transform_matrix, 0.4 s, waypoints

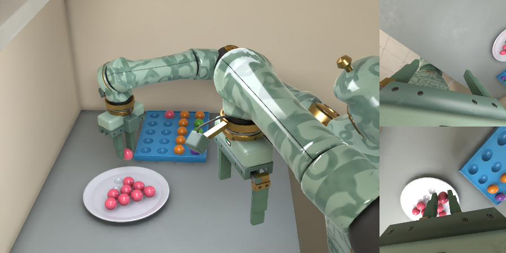R 491 -539 82, -1 -1 -100, -89 -46 1, 25. L 407 -66 282, 0 0 -100, 0 -100 0, 110. Base. Camera 704 502 813, -30 -79 -53, -93 36 -1
right matrix: 0.462 -0.887 -0.007 0.491 -0.887 -0.462 -0.010 -0.539 0.005 0.011 -1.000 0.082; gripper: 0.025
left matrix: 1.000 0.001 -0.001 0.407 0.001 -1.000 0.001 -0.066 -0.001 -0.001 -1.000 0.282; gripper: 0.110
base: 0.000 0.000 0.000

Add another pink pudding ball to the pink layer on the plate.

right matrix: 0.573 -0.819 -0.001 0.537 -0.819 -0.573 -0.003 -0.490 0.002 0.003 -1.000 0.072; gripper: 0.024
left matrix: 1.000 0.001 -0.001 0.407 0.001 -1.000 0.000 -0.066 -0.001 0.000 -1.000 0.282
base: 0.000 0.000 0.001
